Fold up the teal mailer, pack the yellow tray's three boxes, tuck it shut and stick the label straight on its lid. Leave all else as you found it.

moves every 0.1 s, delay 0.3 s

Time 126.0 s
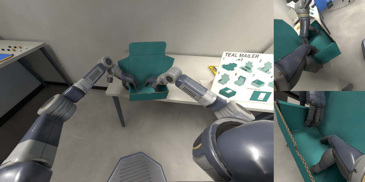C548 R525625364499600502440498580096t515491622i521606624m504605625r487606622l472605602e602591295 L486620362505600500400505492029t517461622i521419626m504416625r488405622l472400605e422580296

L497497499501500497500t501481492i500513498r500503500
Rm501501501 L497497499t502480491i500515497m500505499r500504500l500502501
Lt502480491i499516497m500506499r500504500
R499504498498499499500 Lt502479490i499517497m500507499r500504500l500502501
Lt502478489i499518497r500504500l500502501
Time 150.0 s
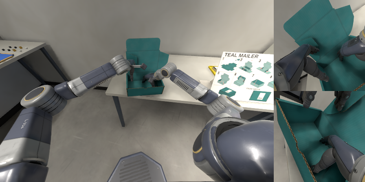C548 R521625375499600502438497579096t516491622i521606624m504607625r487606622l472605602e596589304 L492596378510595530490531405096t515512623i521397625m504395626r487393621l473397603e418568297

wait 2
Lr500499500
hold
L498501498500500499500
L491501486499503493500
L482502473498505487500m500497500r499500500e462515479
L473501473497506485500m500499500
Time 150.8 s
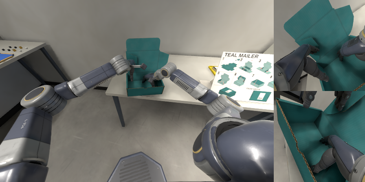C548 R521626375499600502438498579096t516491622i521606624m504607625r487606622l472605602e596589304 L492596378510595530491531405096t515512623i521395625m504394625r488393622l473397603e417569297

L468501479496507484500m500502500r500501500
L462501489496507484500
L459501496497506486500
Rm500499502 L473500500498503491500e483508480
L491500500
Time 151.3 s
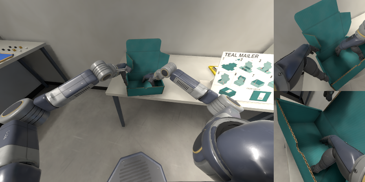C548 R521625375499600502438498579096t516491622i521606624m504607625r487606622l472605602e597589304 L482596367532591524489529405096t515512623i521396625m504391625r487393622l473397603e400577286

hold
Rm500499501
Rt500501500
hold
L501500501
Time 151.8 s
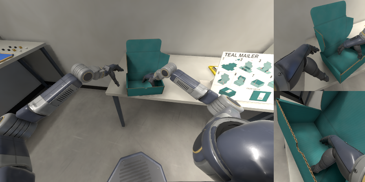C548 R521625375499600503438497579096t516491622i521606624m504607626r487606622l472605602e597589304 L471596366546587520488528405096t515513623i521395625m504393625r488393622l473397603e392581276

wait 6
Rm500499500
hold
hold
hold
hold
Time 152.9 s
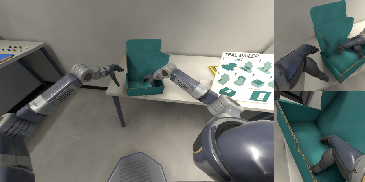C548 R522625375499600503438497579096t516491622i521606624m504607625r487606622l472605602e597589304 L472596366546587520488528405096t515513623i521395625m504393625r488393622l473397603e392581277

hold
hold
hold
hold
Rm500498501
Rm500498502
hold
hold
hold
hold
hold
hold
hold
Rm499498501
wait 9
Rm500498501
hold
hold
R501508498
R501505498
R501500499m500498501
R501491499
R501471498t499498501e502480508
R501451498t499497501m500500499 L500499497500501501500
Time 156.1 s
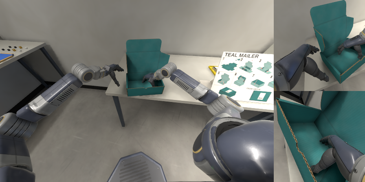C548 R522625375499600502438498579096t516491622i521606624m504607625r487606622l472605602e597589303 L472596366546587520488528405096t515513623i521395625m504393625r488393622l473397603e392581276

R504447498t499497500m500501499 L500497492498503507500
R509453498 L500496486496505514500
R528466497t500499500m500501500e512483493 L502496480494509522500
R548478495e521491480 L503495475492512527500
R557486495e522500474 L506494476493515526500
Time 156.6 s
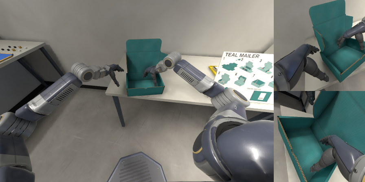C548 R523606374500600501438499579096t515489623i521606624m504605625r487606622l472605602e598577306 L472596364540590516483525405096t515513623i521395625m504393625r488393622l473397603e392576277

R556491497499500502500e518504475 L509496481495517520500
R548495500498503508500e513511477 L518501492498522511500
R541497503497506515500e508517480 L530506502499526504500
R537499505495510524500e504524481 L542511510500525500500
R536500506494513532500e499530482 L550514515500522499500
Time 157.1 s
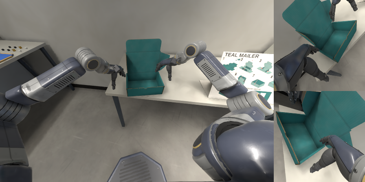C548 R546597373498600501438498579096t515487623i521606624m504606625r487606622l472605602e607576296 L472594353503600502456503410096t515513623i521395625m504393625r488393622l473397603e396561284

R534501508494514534500e495530486 L549514521500514500500
R530501511494513533500e492525493 L542516525501505500500
R521501515495510526500e491515502 L524527522
R511501520497507516500 L506538516
R496499533499504507500 L498546508
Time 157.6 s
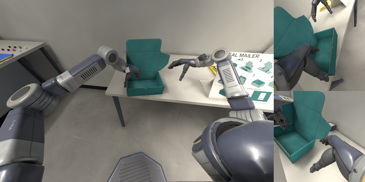C548 R567596377446584497463480591096t515488623i521606624m504606625r487606622l472605602e608592285 L497601361500600499423500436096t515513623i521395625m504393625r488393622l473397603e420565298

R486499542 L498547502
R488499529 L499536499e501517497
R495499510 L499522499
R500498499 L499511498
R500499498500500500500 L499511497
